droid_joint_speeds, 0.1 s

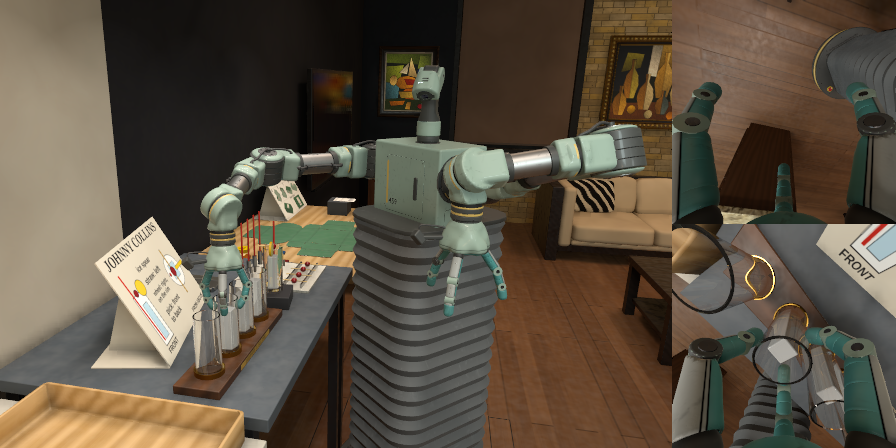R joints 93 7 -107 57 -100 83 -41, 627 -18 143, 5 12 -99, -43 -89 -13, 55, tips 0 -35 146, 30 18 146, -31 18 146. L joints 2 110 0 124 -102 96 -87, 320 439 272, 0 0 -100, 0 -100 0, 142, tips 0 82 147, 71 -41 147, -71 -41 147. Torso joints 439. Base. Camera 1048 1115 670, -52 -81 -26, -84 54 1

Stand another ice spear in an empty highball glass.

[-0.01, -0.01, 0.00, -0.02, 0.00, 0.00, -0.01, 0.72, 0.000, 0.000, 0.000, 0.000, 0.000, 0.000, 0.000, 0.000, 0.000, -0.01, 0.00, 0.01, 0.00, 0.00, 0.00, 0.00, 0.00, 0.000, 0.000, 0.000, 0.000, 0.000, 0.000, 0.000, 0.000, 0.000, 0.000, 0.000, 0.000, 0.00]
